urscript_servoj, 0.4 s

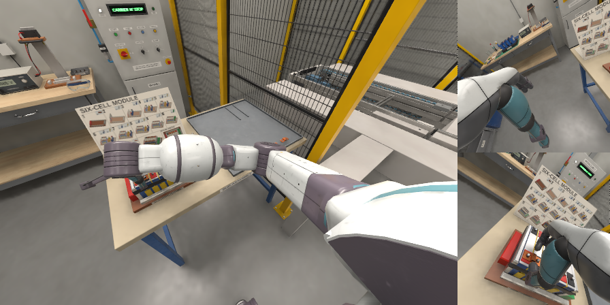R joints 74 20 -68 115 22 -100 70, 634 101 115, 4 0 -100, 100 5 4, 19, tips 24 31 133, 25 86 135, 9 54 93. L joints 61 120 -41 135 77 -53 57, 456 519 330, 1 0 -100, -94 -34 0, 119, tips 21 14 152, 30 -130 154, 6 -130 154. Torso joints 507. Base. Head -28 46. Camera 169 -38 618, 61 -33 -72, -47 -88 0
servoj([1.2880, 0.3416, -1.1888, 2.0030, 0.3922, -1.7429, 1.2258]) # right
rq_move(214) # right
set_thumb([0.024, 0.031, 0.133]) # right
set_index([0.025, 0.086, 0.135]) # right
set_middle([0.009, 0.054, 0.093]) # right
servoj([1.0578, 2.0857, -0.7203, 2.3553, 1.3484, -0.9212, 0.9952]) # left
rq_move(0) # left
set_thumb([0.021, 0.014, 0.152]) # left
set_index([0.030, -0.130, 0.154]) # left
set_middle([0.006, -0.130, 0.154]) # left
set_torso([0.507])
set_base([0.000, 0.000, 0.0000])
set_head([-0.4879, 0.8019])

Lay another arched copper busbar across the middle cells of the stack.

servoj([1.3097, 0.4270, -1.1430, 2.0858, 0.4588, -1.7634, 1.2087]) # right
rq_move(213) # right
set_middle([0.009, 0.055, 0.092]) # right
servoj([1.0590, 2.0869, -0.7173, 2.3573, 1.3496, -0.9231, 0.9964]) # left
set_thumb([0.021, 0.013, 0.152]) # left
set_base([0.000, 0.000, 0.0002])
